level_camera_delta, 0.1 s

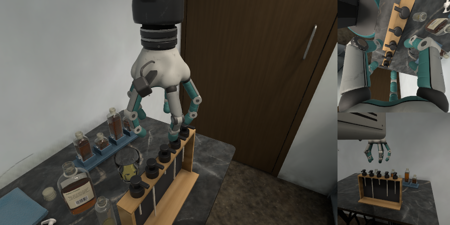R -15 220 327, 1 100 0, -41 0 91, 85, tips 0 -51 147, 48 -16 147, 30 41 147, -30 41 147, -48 -16 147. Base. Camera 518, 0 53 85, 100 0 0

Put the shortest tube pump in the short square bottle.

R500504500499502501501t500500500i501500500m500500500r500500500l499500500 B500500500
